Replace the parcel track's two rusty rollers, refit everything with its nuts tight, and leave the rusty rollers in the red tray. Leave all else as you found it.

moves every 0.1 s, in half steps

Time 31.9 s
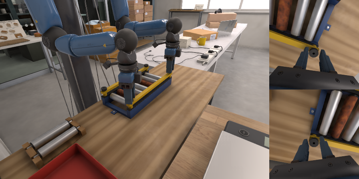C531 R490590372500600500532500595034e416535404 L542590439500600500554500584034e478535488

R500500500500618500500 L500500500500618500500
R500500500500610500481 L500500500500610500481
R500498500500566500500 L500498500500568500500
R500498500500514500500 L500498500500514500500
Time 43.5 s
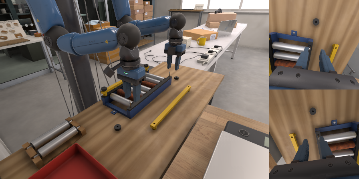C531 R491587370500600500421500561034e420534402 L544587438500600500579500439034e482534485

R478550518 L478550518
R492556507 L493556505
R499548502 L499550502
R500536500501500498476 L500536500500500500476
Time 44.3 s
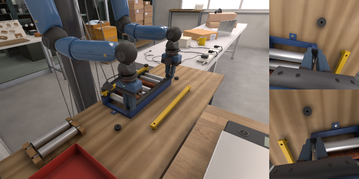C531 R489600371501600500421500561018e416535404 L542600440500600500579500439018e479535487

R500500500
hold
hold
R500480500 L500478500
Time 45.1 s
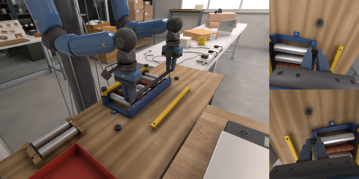C531 R490588371501600500421500561017e416535403 L543588439500600500579500439017e479535487

R543470468 L541470467
R549486462 L549486462
R545504465 L545504465
R540536471 L538536470
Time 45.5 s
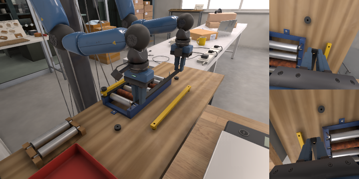C531 R500587363500600501421500561017e426532398 L553587431500600500579500439017e488532480

R530568477 L530568477
R515590488 L515590488
R504598497 L505598496
R500578500 L500576500
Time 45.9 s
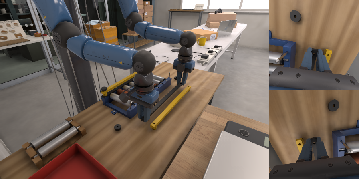C531 R503607360500600501421499562017e433530395 L556607429499600500579501439017e494530476

R499546502498500499517 L499546502498500499517
R500520500 L497520501
hold
hold
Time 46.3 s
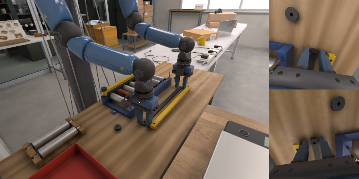C531 R503611360500600500421500561034e434529394 L556611429500600500579500439034e495530475

L500500500
R499500502
hold
hold
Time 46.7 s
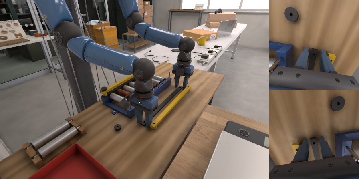C531 R503611361500600500421500561034e434530394 L556611429500600500579500439034e495530475

hold
R500470500500502500503 L499470502
R500436500500508500500 L499440502
R500406500500534500500 L504430506
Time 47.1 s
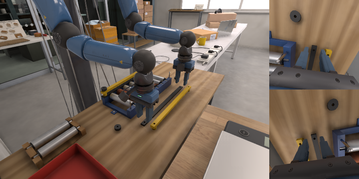C531 R503602360500600500425500566037e432530395 L556603429500600500579500439034e494530476

R494390508500564500500 L510432516
R482412540500584500500 L524452532
R467446573502596501500 L535476545
R458476595502600501500 L534490544
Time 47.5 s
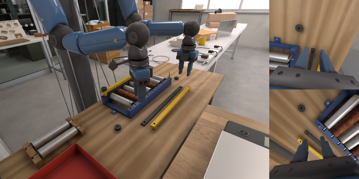C531 R498585371501600500481501598037e425533400 L562594436500600499579500439034e494531479

R454494604501596503500 L528496537
R453502602502588501500 L524500532
R458502591502580501500 L521500529
R464514576502568501500 L513500518
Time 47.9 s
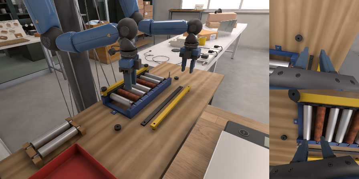C531 R489585392500600499544500590037e412535407 L567594443500600499579500439034e496530480

R471532562500556500500 L506500505
R483548538500534500500 L502500501
R495556515502512501500 L500500500
R499552502
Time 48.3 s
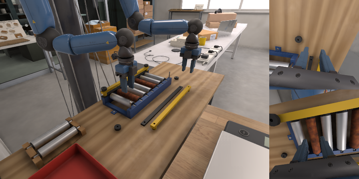C531 R486596399500600499562501579037e407536409 L568594444500600500579500439034e497530481

R500544500
R500536500
R500528500501500498481
R500516500
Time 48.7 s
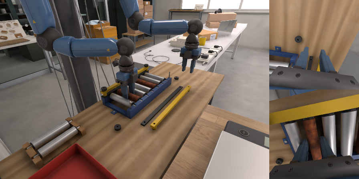C531 R486603399500600500562500579037e407536409 L568594444500600500579500439034e497530481

R497506501
hold
hold
hold
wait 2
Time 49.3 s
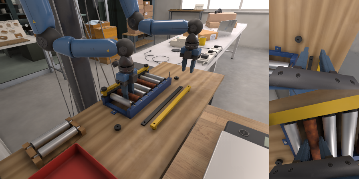C531 R486604399500600500562500579030e407536409 L568594444500600500579500439034e497530481

R500494500496500495500
R503490499491500491500
R503488499490500488500
R503488499491500487500
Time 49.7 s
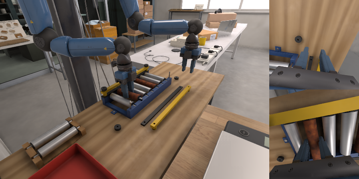C531 R486602399507600494562500579030e403536409 L568594444500600500579500439034e497530481

R505490496492500489500
R509490491493500492500
R512492490496500495500
R514490489497500496500
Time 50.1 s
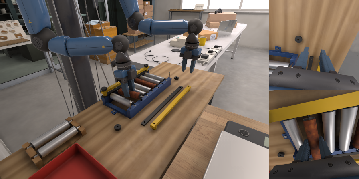C531 R488600397512599490562500579030e401536409 L568594444500600500579500439034e497530481

R513468491
R508442493
R507424490
R506420480
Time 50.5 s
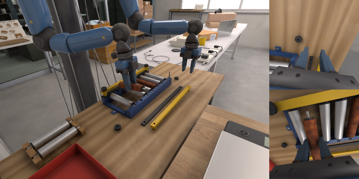C531 R490587395513599490561500579030e403536409 L568594444500600500579500439034e497530480

R488444449503500504500
R467476416505500507500
R454498396507500508500
R450508387504500509500
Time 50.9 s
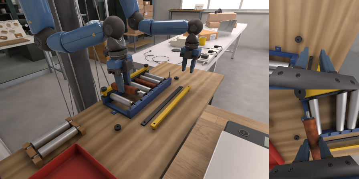C531 R483582376509599495561499579030e404536409 L568594444500600500579500439034e497530481

R449510384503500508500
R447510383503502508500
R450508387502502505500
R454508391503500504500
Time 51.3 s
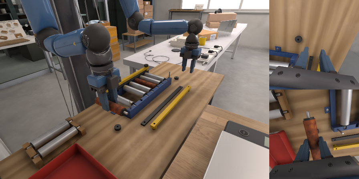C531 R472584351504600497562499579030e409536405 L568594444500600500579500439034e497530481

R456508392
R454508391498500504500
R451510385500500504500
R448510377
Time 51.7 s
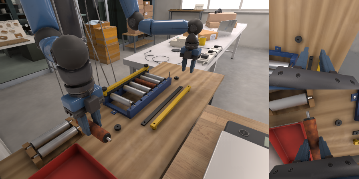C531 R461586326502600499562499579030e414534394 L568594444500600500579500439034e497530481

R447510374501500503500
R450510382
R458506402500500504500
R467504423
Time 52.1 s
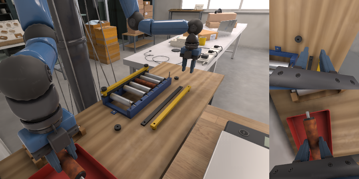C531 R451588302500600500562500579030e418529377 L568594443500600500579500439034e497530481

R476502445
R484502465
R493500483
hold
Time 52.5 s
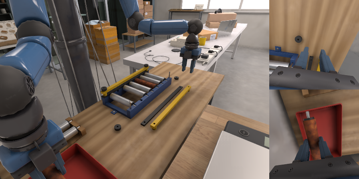C531 R448589295500600500562500579030e419526370 L568594444500600500579500439034e497530481

hold
hold
hold
R513522491
R525548481
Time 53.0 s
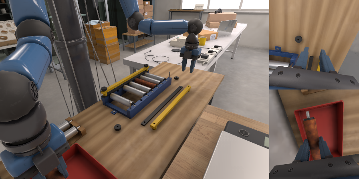C531 R450592294500600500562500579030e420525369 L568594444500600500579500439034e497530480

R523562480
R516566486
R509560496
R502546501500500500510
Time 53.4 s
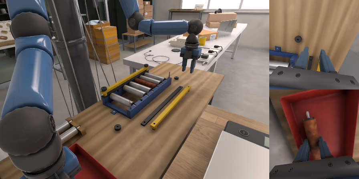C531 R453606292500600500562500579030e424520361 L568594443500600500579500439034e497530481

R499524502
hold
hold
hold
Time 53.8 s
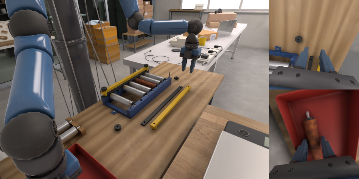C531 R453608292500600500562500579040e425518359 L568594444500600500579500439034e497530481

hold
hold
hold
R500476500
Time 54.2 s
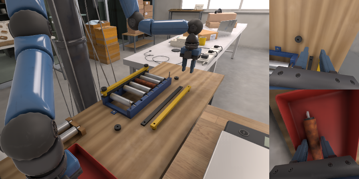C531 R453608292500600500562500579040e425518360 L568594444500600500579500439034e497530481

R499450502500504500500
R495428511500518500500
R487422525500536500500
R472450551500560500500
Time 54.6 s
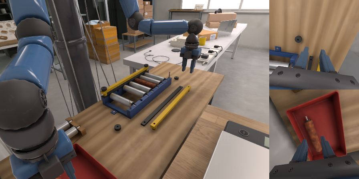C531 R452593295500600499576500565040e421524367 L568594444500600500579500439034e497530480

R458488578500578500500
R448508597501592498500
R444510606501602498500
R446508607502604501500
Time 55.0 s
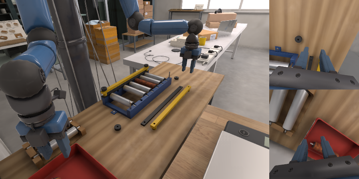C531 R440593317500600499600500499040e412533388 L568594444500600500579500439034e497530480

R447508603502598501500
R456508583502580501500
R466506561502560501500
R478504543500542500500
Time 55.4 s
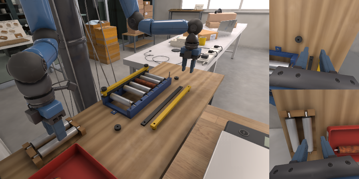C531 R432595333500600500584500446040e405536407 L568594444500600500579500439034e497530481

R485504529500528500500
R493502514502514501500
hold
R500500500500500500500
hold
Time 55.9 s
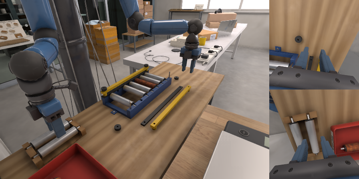C531 R430595336500600500579500438040e403536411 L568594444500600500579500439034e497530481

R499502502
R497516501500502500500
R496532503
R496538503500502500500
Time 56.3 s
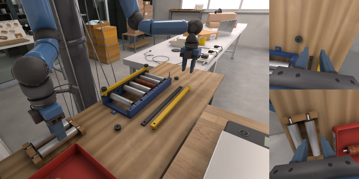C531 R430600336500600500578500437040e403536411 L568594444500600500579500439034e497530481

R496540503500502500500
R499534502
R500526500
R500514500
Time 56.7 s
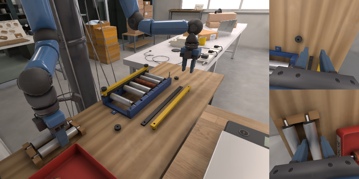C531 R430607337500600500578500437040e403536411 L568594444500600500579500439034e497530481

hold
hold
R500498500500502500479
hold
hold
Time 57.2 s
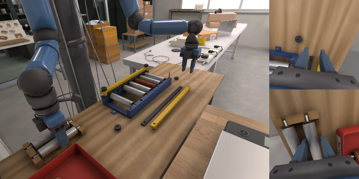C531 R430607337500600500577500436039e403536411 L568594444500600500579500439034e497530481

hold
R500500500
hold
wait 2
R500478500500498500500
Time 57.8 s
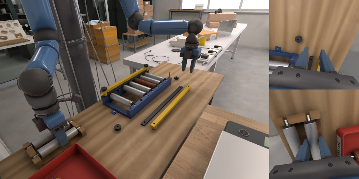C531 R430607337500600500577500436030e403536411 L568594444500600500579500439034e497530481

R501452503500496500500
R507424508500484500500
R520412519500470500500
R547434544497450501500
